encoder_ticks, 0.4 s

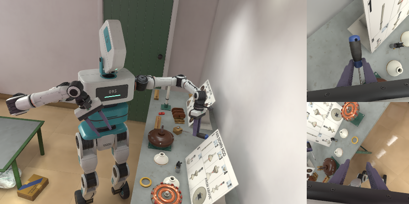R joints 104 59 -73 117 -67 83 -110, 410 -142 316, 19 45 -87, -7 -88 -47, 55. L joints 72 86 -65 101 90 -84 38, 441 475 153, 22 -6 -97, 37 -92 15, 27. Torso joints 398. Base. Camera 1314 -446 1024, -74 47 -48, 48 87 11
3232,2714,1221,3375,1283,2993,800,55,2864,3026,1310,3200,3076,1097,2479,27,398,0,0,2048

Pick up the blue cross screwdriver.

3166,2619,1226,3321,1355,2881,754,55,2871,3061,1334,3416,3100,1158,2341,0,397,0,0,2048
